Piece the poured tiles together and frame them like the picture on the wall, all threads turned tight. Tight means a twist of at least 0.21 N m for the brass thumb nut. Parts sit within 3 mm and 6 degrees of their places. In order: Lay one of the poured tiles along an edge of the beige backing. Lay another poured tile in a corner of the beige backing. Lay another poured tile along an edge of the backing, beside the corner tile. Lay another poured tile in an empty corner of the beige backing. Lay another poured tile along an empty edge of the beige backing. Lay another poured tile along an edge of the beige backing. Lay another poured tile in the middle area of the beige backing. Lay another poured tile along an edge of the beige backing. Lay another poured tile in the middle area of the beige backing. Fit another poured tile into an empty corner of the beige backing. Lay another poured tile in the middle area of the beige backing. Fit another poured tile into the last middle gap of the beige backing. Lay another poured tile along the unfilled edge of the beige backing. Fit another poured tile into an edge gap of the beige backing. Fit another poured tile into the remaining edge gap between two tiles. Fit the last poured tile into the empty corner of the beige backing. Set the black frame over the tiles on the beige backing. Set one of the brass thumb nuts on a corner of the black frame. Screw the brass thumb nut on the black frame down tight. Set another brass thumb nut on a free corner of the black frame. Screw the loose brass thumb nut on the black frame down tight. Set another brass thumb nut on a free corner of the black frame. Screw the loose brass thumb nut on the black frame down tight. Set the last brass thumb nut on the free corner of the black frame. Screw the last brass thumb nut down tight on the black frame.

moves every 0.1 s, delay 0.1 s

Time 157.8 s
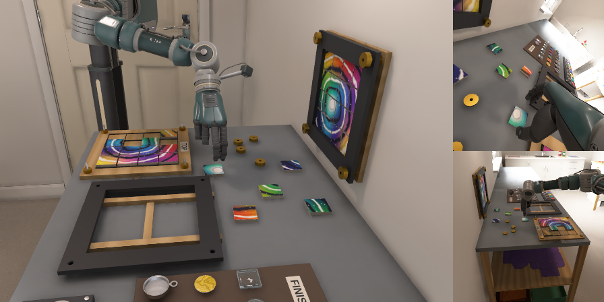C527 R497595442500600500515500401060t515509624i524584625m506584626r490540566l479539560e413528491

R500527501
R500527501
R499521501
R499514502
R500507502
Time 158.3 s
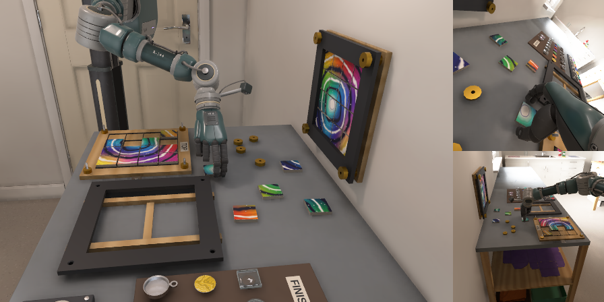C527 R497607442500600500516500401060t515509624i524584625m506584626r490540566l479539560e416531491

hold
R499500501
Rm500501500
Rt500505500i500495500m500495500
hold
Rt500505500i500495500
Rt500504500i500495500m500495500
